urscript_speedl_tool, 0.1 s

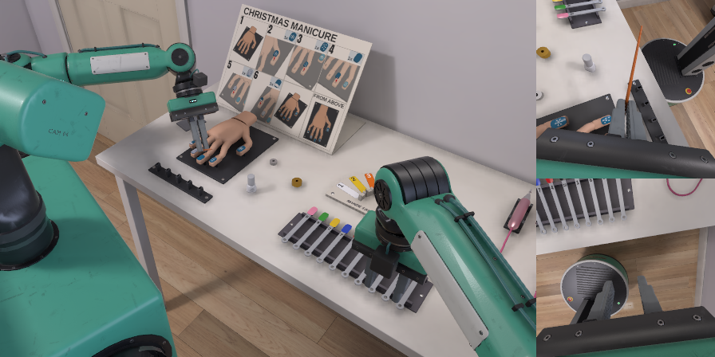R 180 609 432, 0 100 1, 81 0 -59, 36. L -157 693 893, 23 78 -59, -92 -1 -38, 4. Base. Camera 793, 0 67 75, 100 0 0

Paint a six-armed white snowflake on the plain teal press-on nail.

speedl(in_tool([0.000, 0.000, 0.000, 0.00, 0.00, 0.00]), a=5) # right
rq_move(172) # right
speedl(in_tool([-0.006, 0.001, 0.003, 0.00, 0.00, 0.00]), a=5) # left
rq_move(246) # left
set_base([0.000, 0.000, 0.00])
